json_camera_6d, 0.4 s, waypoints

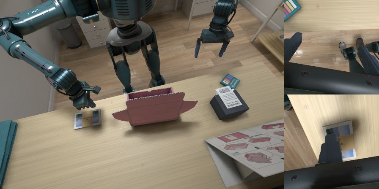R -236 50 658, 15 49 86, 18 84 -51, 0. L 336 -203 700, 6 67 74, -100 1 7, 110. Base. Camera 697, -7 -50 -86
{"right": {"position": [-0.236, 0.050, 0.658], "rotation": [0.972, -0.230, -0.041, 0.177, 0.840, -0.514], "gripper": 0.000}, "left": {"position": [0.336, -0.203, 0.700], "rotation": [-0.036, 0.738, -0.673, -0.998, 0.011, 0.066], "gripper": 0.110}, "base": [0.000, 0.000, 0.000]}

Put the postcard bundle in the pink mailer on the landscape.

{"right": {"position": [-0.259, 0.069, 0.674], "rotation": [0.972, -0.233, -0.041, 0.179, 0.839, -0.513], "gripper": 0.040}, "left": {"position": [0.336, -0.203, 0.700], "rotation": [-0.036, 0.738, -0.673, -0.998, 0.011, 0.066], "gripper": 0.110}, "base": [0.000, 0.000, 0.000]}
